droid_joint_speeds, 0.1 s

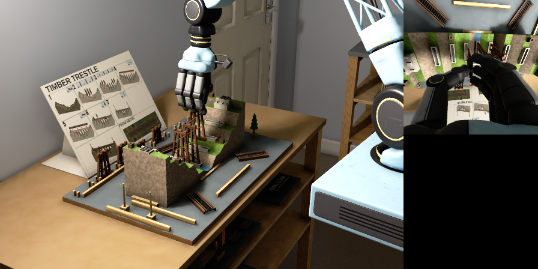R joints 23 33 18 102 -3 48 -102, 710 -73 201, -1 13 -99, -10 99 13, 4, tips 0 -14 176, 30 10 178, 0 14 179, -30 10 177. Torso joints 582. Base. Camera -278 1166 834, 56 -72 -42, -79 -61 -1

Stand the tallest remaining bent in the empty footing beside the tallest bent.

[-0.01, 0.04, 0.01, 0.04, -0.05, -0.08, -0.07, 1.00, 0.000, 0.000, 0.000, 0.000, 0.000, 0.000, 0.000, 0.000, 0.000, 0.000, 0.000, 0.000, 0.001, 0.000, 0.000, 0.00]
